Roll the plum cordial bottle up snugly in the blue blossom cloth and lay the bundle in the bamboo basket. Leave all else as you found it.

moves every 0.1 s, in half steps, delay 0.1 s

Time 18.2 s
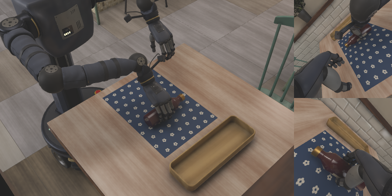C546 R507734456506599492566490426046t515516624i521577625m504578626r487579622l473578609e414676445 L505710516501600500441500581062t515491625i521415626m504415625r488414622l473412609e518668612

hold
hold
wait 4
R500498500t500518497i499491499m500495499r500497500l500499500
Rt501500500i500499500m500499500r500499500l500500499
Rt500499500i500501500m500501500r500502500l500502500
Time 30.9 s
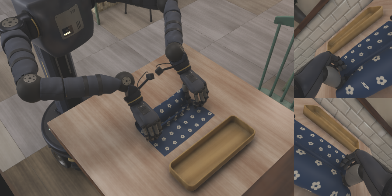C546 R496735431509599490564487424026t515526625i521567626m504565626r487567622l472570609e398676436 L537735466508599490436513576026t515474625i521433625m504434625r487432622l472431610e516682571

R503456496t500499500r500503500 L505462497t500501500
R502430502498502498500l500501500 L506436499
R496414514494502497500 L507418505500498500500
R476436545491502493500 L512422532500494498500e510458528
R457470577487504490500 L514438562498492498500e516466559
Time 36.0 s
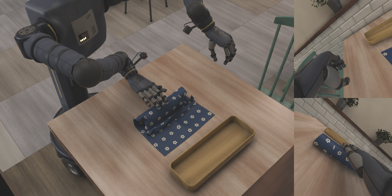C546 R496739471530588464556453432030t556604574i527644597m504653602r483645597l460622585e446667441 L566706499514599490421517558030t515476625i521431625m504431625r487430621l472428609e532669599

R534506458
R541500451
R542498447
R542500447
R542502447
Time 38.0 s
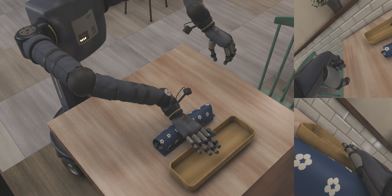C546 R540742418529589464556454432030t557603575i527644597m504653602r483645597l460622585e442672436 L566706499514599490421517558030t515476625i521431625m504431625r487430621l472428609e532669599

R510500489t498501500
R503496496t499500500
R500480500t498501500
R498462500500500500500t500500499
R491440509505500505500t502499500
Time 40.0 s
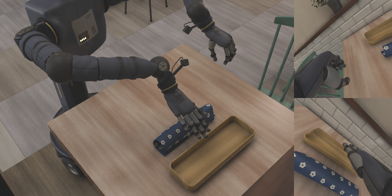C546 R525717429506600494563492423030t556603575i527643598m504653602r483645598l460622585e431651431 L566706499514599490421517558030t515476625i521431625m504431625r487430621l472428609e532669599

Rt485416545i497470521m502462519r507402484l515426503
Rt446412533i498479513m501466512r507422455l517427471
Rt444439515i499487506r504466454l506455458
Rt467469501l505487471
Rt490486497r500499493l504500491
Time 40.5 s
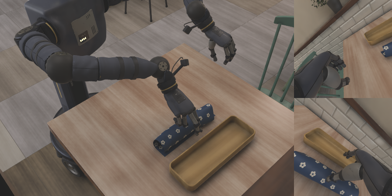C546 R525717429506600494563492423093t530501626i524610623m506609625r490541575l475538571e431651431 L566706499514599490421517558030t515476625i521431625m504431625r487430621l472428609e532669599

Rt494494498r500500495l502501496
hold
R498502500t495506501i500491501m500494500
R495508503t498513501i500484501m500487500
R495516507t500514501m500487501
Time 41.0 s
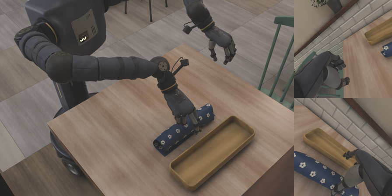C546 R525717429506600494563492423096t515489623i524604625m506606625r490540566l479539560e430651431 L566706499514599490421517558030t515476625i521431625m504431625r487430621l472428609e532669599

R493522509i500495500m500494500
R493524509i500498500m500495500
R491522509t499513500i500482500m500480500
R491522509t499508498i500490500m500488500
R493526507t500498499i500503500m500502500
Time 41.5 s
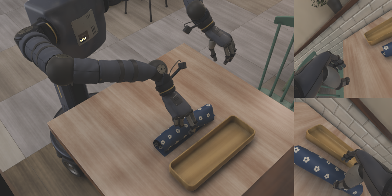C546 R523723431506600494563492423067t515506625i524587625m506589625r490540566l479539560e430653430 L566706499514599490421517558030t515476625i521431625m504431625r487430621l472428609e532669599

R495530503t500492499
R500532502
R502532500t500497500
R500532498e511508506
R500528498e511508506
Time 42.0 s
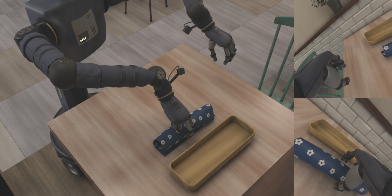C546 R523731432506600494563492423072t515503624i524590625m506590625r490540566l479539560e432657430 L566706499514599490421517558030t515476625i521431625m504431625r487430621l472428609e532669599

R500514498e504508501
hold
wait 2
Rr500500502
Rt500501500i500498500m500498500
Rt500509500i500490500m500490500
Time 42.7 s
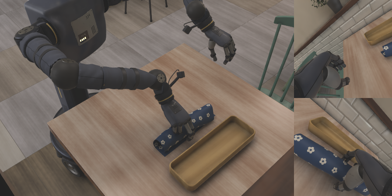C546 R523734432506600493563491423072t515503625i524590625m506590625r490540565l479539560e433657430 L566706499514599490421517558030t515476625i521431625m504431625r487430621l472428609e532669599

Rt500511500i500488500m500488500
Rt500511500i500488500m500488500
Rt500510500i500489500m500489500
Ri500495500m500495500
Rt500498500i500499500m500497500
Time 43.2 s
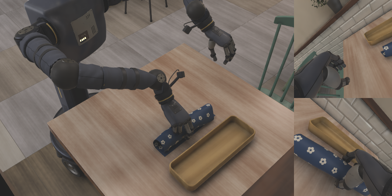C546 R523734432506600493563491423053t515510625i524578626m506578626r490540565l479539560e433657430 L566706499514599490421517558030t515476625i521431625m504431625r487430621l472428609e532669599

Rt501508499i499495499m500495498r500500501l500500499
Rt502520497i499489498m500489496r500501498l500500497
Rt503532494i498484497m499484495r500500497l501500497
Ri498483497m499483495r500500497
Rt502533494r500500497l501501497
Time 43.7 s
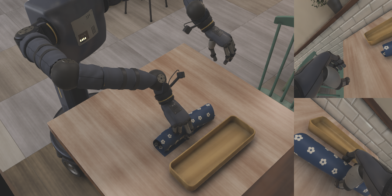C546 R523734432506600493563491423052t515510624i524577625m506577625r490540562l479539557e433658430 L566706499514599490421517558030t515476625i521431625m504431625r487430621l472428609e532669599

hold
Rr500501497
Rt502533493r500501497l500500498
R500490500m500484495l500500498
R500472500i499484496l500501498
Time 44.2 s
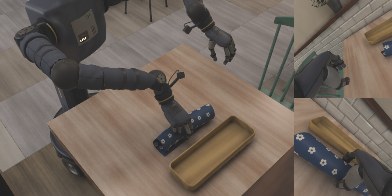C546 R523734432506600494563492423051t515510624i523576625m506576625r490542558l479540554e433658430 L566706499514599490421517558030t515476625i521431625m504431625r487430621l472428609e532669599

R500442500t502533493m500483495r499501498l500501498
R500412500t502534493i499483496
R507402491i499483497l500501499
R519408478498500500500
R536436459496500497500r500501500
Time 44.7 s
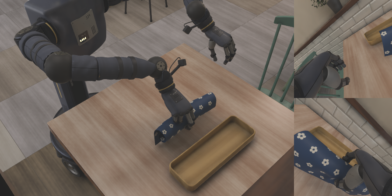C546 R524716430506600493563491423051t515510624i524576625m507576625r490543556l478541551e430650430 L566706499514599490421517558030t515476625i521431625m504431625r487430621l472428609e532669599

R551468438496500497500m499482495
R559492427496500497500
R561500426495500495500
R558502429495498493500t502535493i498482496
R558498431495498493500
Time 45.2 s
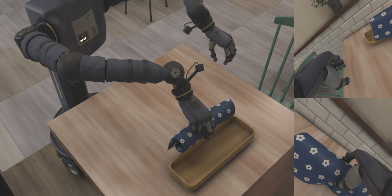C546 R539711412508599490563487423051t516510624i524575626m506576626r490543556l478542551e437654435 L566706499514599490421517558030t515476625i521431625m504431625r487430621l472428609e532669599

R548498442495500495500
R534498458
R519496478496500497500m500482494
R507494493
hold
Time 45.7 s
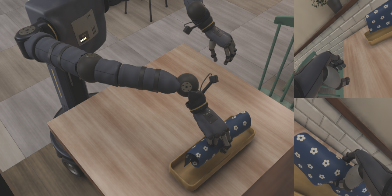C546 R548711401510599487563484424051t516510624i523575626m506576626r490543556l478542551e449664444 L566706499514599490421517558030t515476625i521431625m504431625r487430621l472428609e532669599

hold
hold
hold
hold
R498494502
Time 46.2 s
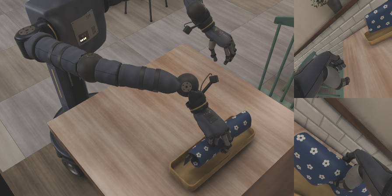C546 R549711401511599487563483424051t516510624i523575626m506576626r490543556l478542551e449664445 L566706499514599490421517558030t515476625i521431625m504431625r487430621l472428609e532669599

hold
hold
hold
hold
hold
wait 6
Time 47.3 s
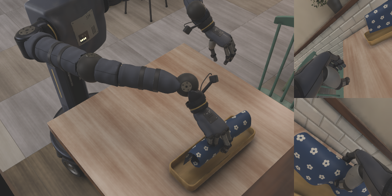C546 R549711401511599487563483424051t516510624i523575626m506576626r490543556l478542551e449664444 L566706499514599490421517558030t515476625i521431625m504431625r487430621l472428609e532669599

hold
hold
R498494500
hold
hold
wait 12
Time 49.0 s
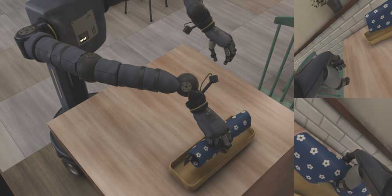C546 R548711401511599487563483424051t516510624i523575626m506576626r490543556l478542551e449664444 L566706499514599490421517558030t515476625i521431625m504431625r487430621l472428609e532669599

hold
hold
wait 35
R500514500500500498500
R502534498
R502554498
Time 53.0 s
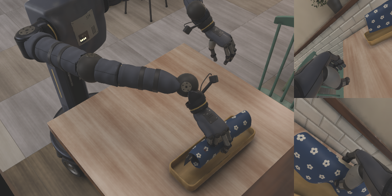C546 R549712401511598487563483424051t516510624i523575626m507576626r490543556l478542551e449664444 L566706499514599490421517558030t515476625i521431625m504431625r487430621l472428609e532669599

R500558500
R490544511502500502500
R481524522507500505500
R478516525509500507500
R481516520507500505500
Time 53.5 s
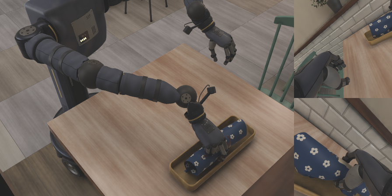C546 R547725402509599489563486424051t516510624i523575626m507576626r490543556l478542551e448670443 L566706499514599490421517558030t515476625i521431625m504431625r487430621l472428609e532669599

R490518513
R495520503
R498520502
R498516502
R500506502
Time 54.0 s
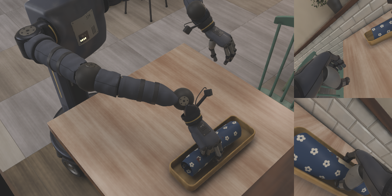C546 R545732405507599492564490424051t516510624i523575626m507576626r490543556l478542551e447671441 L566706499514599490421517558030t515476625i521431625m504431625r487430621l472428609e532669599

hold
hold
hold
hold
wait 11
R498500500500500500500t501532494i499485497m499484495r500499500
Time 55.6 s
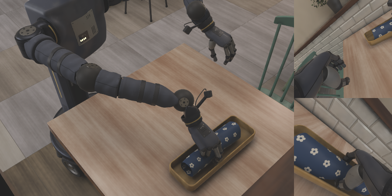C546 R545733405507599492564490424051t516510624i523575626m507576626r490543556l478542551e447672441 L566706499514599490421517558030t515476625i521431625m504431625r487430621l472428609e532669599

Rt500519498i500495499m500494498r500499502l501499503
Rt499504500i500506500m500505499r500499505l501497505
Rt499499500i500509500m500509499r500498506l501498504
Rt499498500i500509500m500509499r500499505
Rt500496500m500508500r500499504l500500502
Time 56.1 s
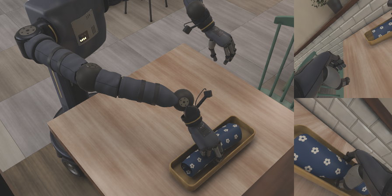C546 R545733406507599492564490424055t515512624i523582626m506580625r490541561l479539556e447672441 L566706499514599490421517558030t515476625i521431625m504431625r487430621l472428609e532669599

Ri500502500m500508500r500499505
Rt500495500m500509500r500499505l500500502
Ri500499500m500509500r500500506l500500502
Rt500494500m500510500r500500506
Rt500494499
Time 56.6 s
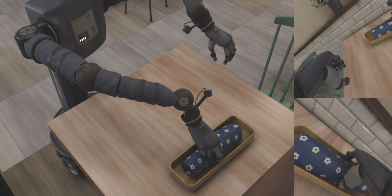C546 R544732406507599492564489424058t515511625i523585626m506582625r490540566l478539558e447672441 L566706499514599490421517558030t515476625i521431625m504431625r487430621l472428609e532669599

R500506498t500493499m500510500l501500501
Rr500500502
hold
R500502500
R498488502
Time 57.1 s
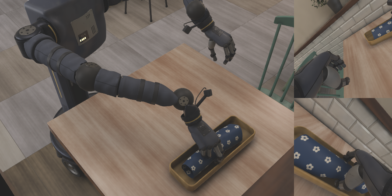C546 R545731405507599491564489424062t515509624i523585626m506586625r490540570l479539560e447671441 L566706499514599490421517558030t515476625i521431625m504431625r487430621l472428609e532669599

R498472502t500495500r500500499
R497456504m499502501r500500498
R495440507t500502500m500495500
R490424511t500504500m500493500r500500498
R473422517r500500498
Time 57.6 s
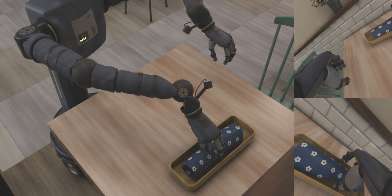C546 R544720406507599492564489424068t515505624i523585626m506589625r490540569l479539560e445666440 L566706499514599490421517558030t515476625i521431625m504431625r487430621l472428609e532669599

R450432527t500503500r500500498
R433446535r500500498
R424458540e428442464
R420466541e429448470
R422468542
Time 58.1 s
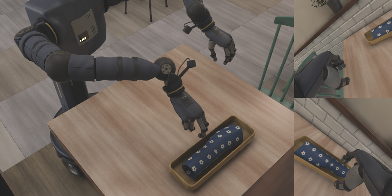C546 R528705415507599492564489424062t515509624i523585626m506585625r490540566l479539560e430650431 L566706499514599490421517558030t515476625i521431625m504431625r487430621l472428609e532669599

R433472535
R450478525
R470488516
hold
hold
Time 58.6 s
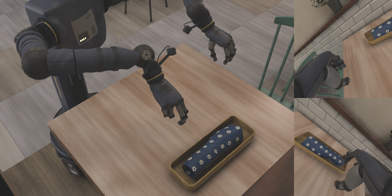C546 R514699422507599492564489424062t515509624i523585626m506585625r490540566l479539560e417642426 L566706499514599490421517558030t515476625i521431625m504431625r487430621l472428609e532669599

hold
hold
hold
R500502500
hold
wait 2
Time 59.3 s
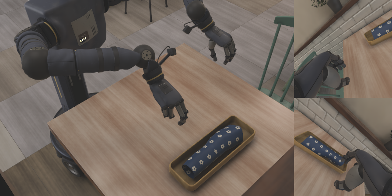C546 R514699422507599492564490424062t515509624i523585626m506585625r490540566l479539560e417642426 L566706499514599490421517558030t515476625i521431625m504431625r487430621l472428609e532669599

hold
hold
hold
hold
hold
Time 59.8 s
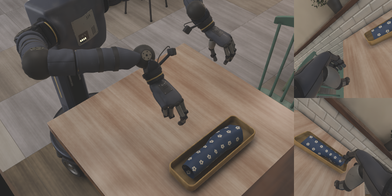C546 R514699422507599492564490424062t515509624i523585626m506585625r490540566l479539560e417642426 L566706499514599490421517558030t515476625i521431625m504431625r487430621l472428609e532669599

hold
hold
hold
hold
hold
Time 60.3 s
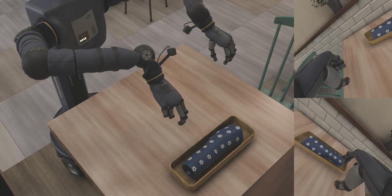C546 R514699422507599492564490424062t515509624i523585626m506585625r490540566l479539560e417642426 L566706499514599490421517558030t515476625i521431625m504431625r487430621l472428609e532669599

done
